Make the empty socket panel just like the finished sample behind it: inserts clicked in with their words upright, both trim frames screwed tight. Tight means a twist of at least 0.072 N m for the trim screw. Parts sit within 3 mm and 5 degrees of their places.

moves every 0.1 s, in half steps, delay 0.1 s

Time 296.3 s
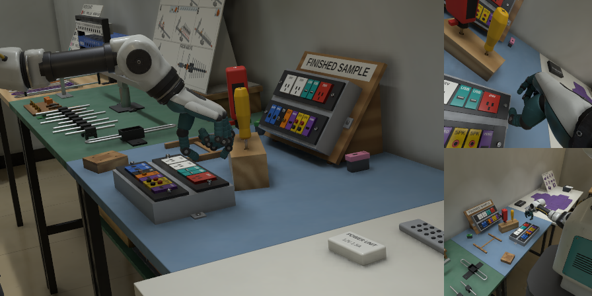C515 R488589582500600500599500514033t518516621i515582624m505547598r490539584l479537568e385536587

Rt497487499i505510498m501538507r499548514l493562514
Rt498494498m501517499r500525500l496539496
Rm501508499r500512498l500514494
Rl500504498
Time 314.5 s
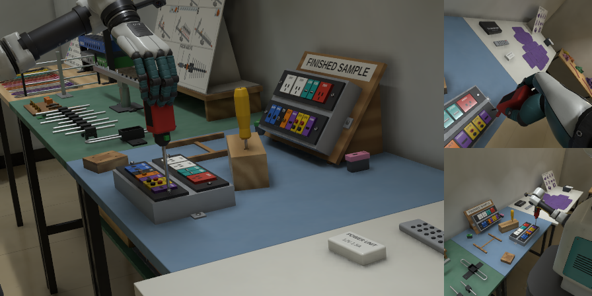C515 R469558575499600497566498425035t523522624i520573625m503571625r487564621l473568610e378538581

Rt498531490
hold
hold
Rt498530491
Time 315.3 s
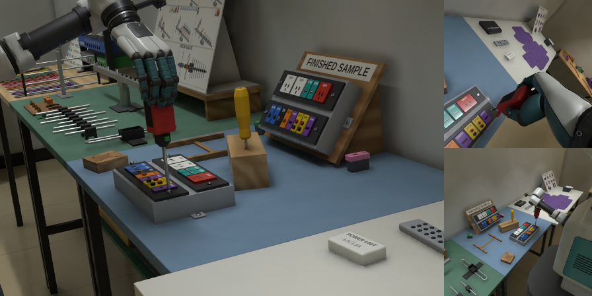C515 R469559575498600497566499425035t523522624i521573625m504571625r487564621l473568610e378538581

hold
hold
hold
hold
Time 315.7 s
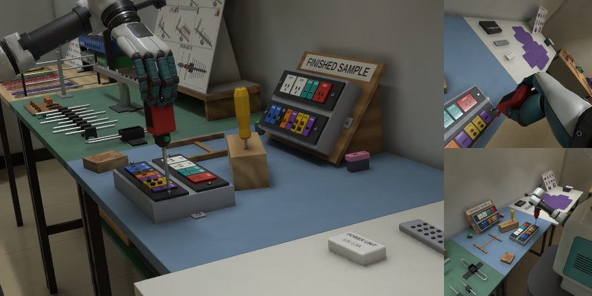C515 R469559575498600497566499425035t522522624i521573625m504571625r487565621l473568610e378538581

hold
hold
hold
hold
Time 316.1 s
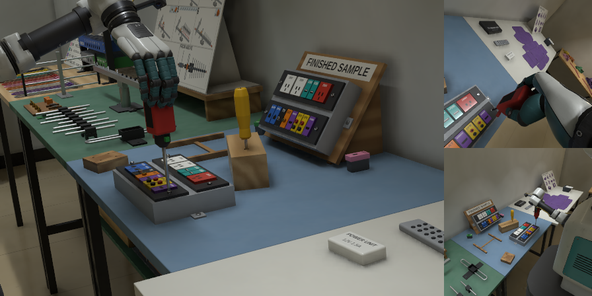C515 R469559575498600497566499425035t522522624i521573625m504571625r487565621l473568610e378538581

hold
hold
hold
hold
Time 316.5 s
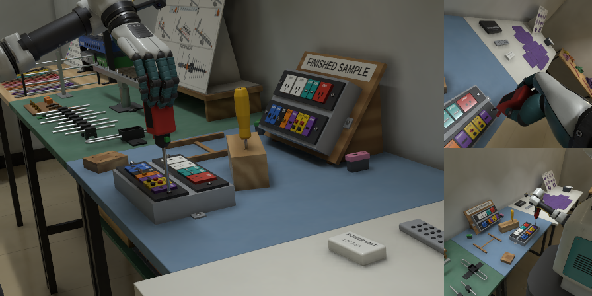C515 R469559575498600497566499425035t522522624i521573625m504571625r487565621l473568610e378538581

hold
hold
Rt497528492r501497499
hold
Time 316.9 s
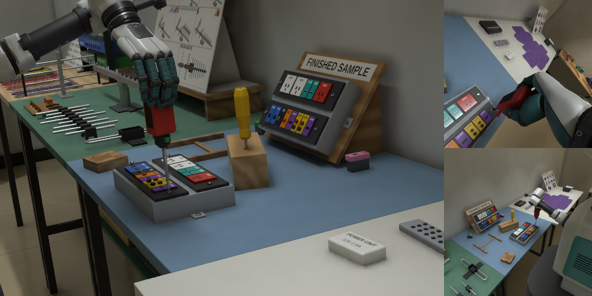C515 R469559575498600497566499425035t522522624i521573625m504571625r487565621l473568610e378538581

hold
hold
hold
hold
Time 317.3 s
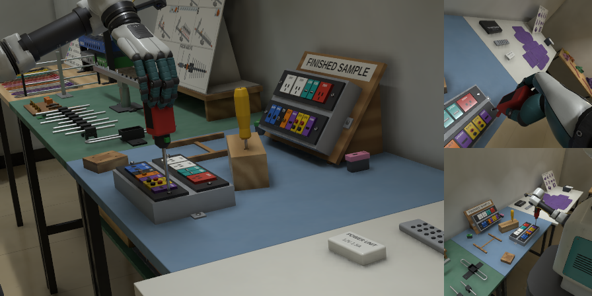C515 R469559575498600497566499425036t521521624i521572625m504571625r488565621l473568610e378538581

Rt501529491i499483496r501496499
Rt506530491i499486496m499491497r501496499
Rt512530491i499487497
Rt517531491i498488497
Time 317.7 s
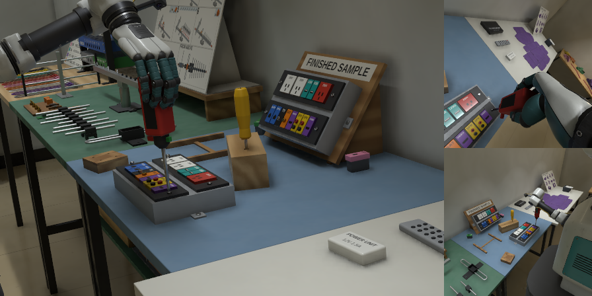C515 R469559576498600497567499426037t510520624i522569625m505573625r488567621l473568610e378538581

Rt519532490m499488497
Rt520532490m499488497r500496499
Ri498485496r500497499
Rt510532490i499483496
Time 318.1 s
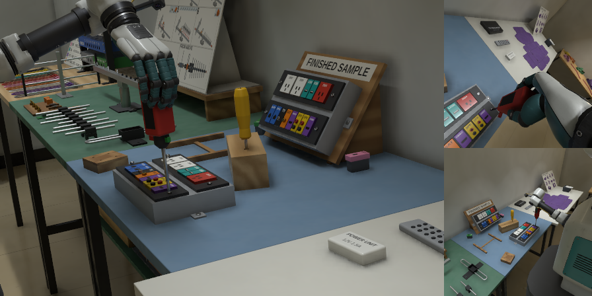C515 R469559575498600497567499426036t518521624i522571625m504573625r488564621l473568610e378538581

hold
Rt511532489
Rt508531490i498481495
Rt506530490
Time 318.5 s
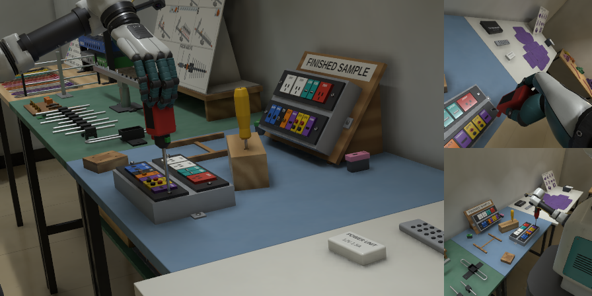C515 R469559575498600497567499426035t523522624i522572626m504572625r487562620l473568610e378538581

Rt506529491i499481495
hold
Rt510528491i499483496
hold
